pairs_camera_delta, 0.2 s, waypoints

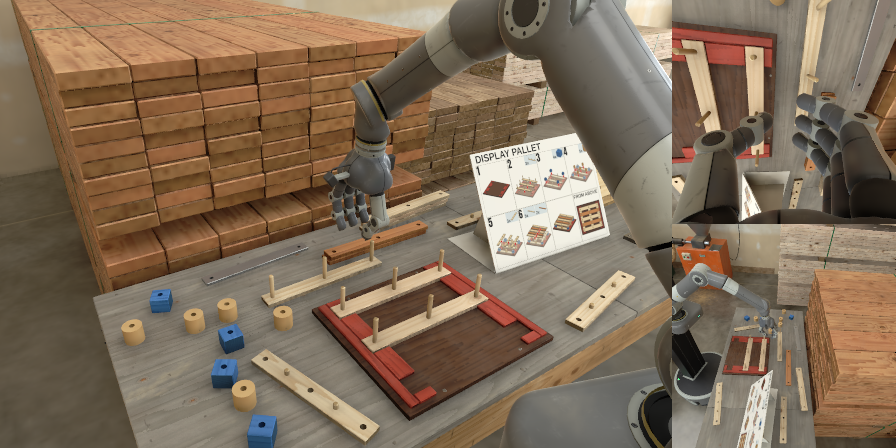R 52 -1 1054, -8 80 59, -54 -53 65, 29, tips 0 -27 176, 30 24 178, 0 25 178, -30 24 178. Base. Camera 701, 0 -88 -48

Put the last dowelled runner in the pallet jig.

position x=-44 y=-5 z=+33 rotation rx=-0.1 ry=-0.2 rz=+0.2 grip=+1 thumb thumb_x=+0 thumb_y=+0 thumb_z=+0 index index_x=+0 index_y=-1 index_z=+0 middle middle_x=+0 middle_y=+0 middle_z=+0 ring ring_x=+0 ring_y=+0 ring_z=+0 | base forward=+0 left=+0 turn_left=+0.0
